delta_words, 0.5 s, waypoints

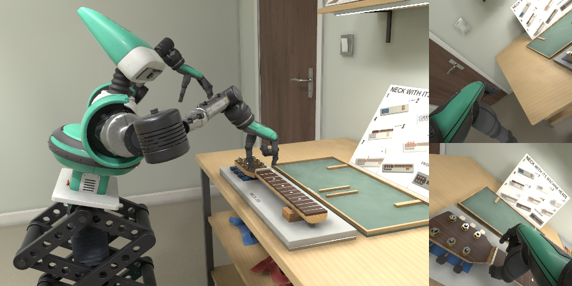R 126 347 1111, 0 100 0, 97 0 25, 34, tips 15 13 125, 15 81 126, 6 44 74, -10 41 64, -22 40 58. L -83 208 1537, 0 100 0, -97 0 -26, 96, tips 15 12 123, 21 -106 124, 4 -106 125, -13 -107 122, -28 -104 102. Base. Camera 432, -1 25 97, 100 5 0

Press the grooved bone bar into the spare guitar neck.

R down 6 close 1t500500500i500500500m500500501r500500502l501500502 L down 1 B500500500
